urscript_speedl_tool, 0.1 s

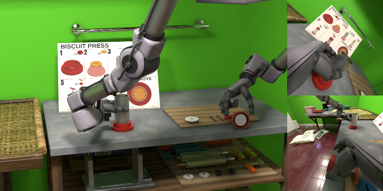R 347 527 1681, 8 79 -60, -99 0 -14, 80, tips 15 0 124, 25 96 126, 5 94 125, -11 40 66, -27 38 59. L -90 506 1678, 82 17 55, 55 0 -83, 47, tips 15 -14 125, 23 -76 126, 5 -76 125, -12 -43 56, -28 -40 51. Base. Camera 1349, 0 27 96, 100 1 0

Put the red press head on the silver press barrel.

speedl(in_tool([-0.020, -0.001, 0.060, 0.00, 0.00, 0.00]), a=5) # right
rq_move(50) # right
set_thumb([0.001, -0.014, -0.004]) # right
set_index([0.000, 0.016, 0.000]) # right
set_middle([0.000, 0.000, 0.000]) # right
set_ring([0.000, 0.000, 0.000]) # right
set_little([0.000, 0.000, 0.000]) # right
speedl(in_tool([0.000, 0.000, 0.000, 0.00, 0.00, 0.00]), a=5) # left
rq_move(169) # left
set_thumb([0.000, 0.000, 0.000]) # left
set_index([0.000, 0.000, 0.000]) # left
set_middle([0.000, 0.000, 0.000]) # left
set_ring([0.000, 0.000, 0.000]) # left
set_little([0.000, 0.000, 0.000]) # left
set_base([0.000, 0.000, 0.00])
